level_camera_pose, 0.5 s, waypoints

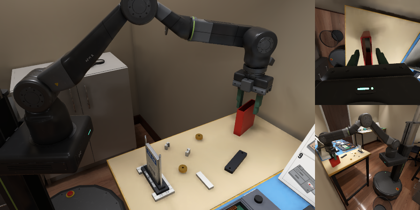R 294 411 667, 0 100 -1, 69 0 -73, 50. Base. Camera 504, -2 51 86, 100 4 0
R574603417500600499569500427050 B500500500

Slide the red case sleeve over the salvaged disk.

R574607417500600499569499427010
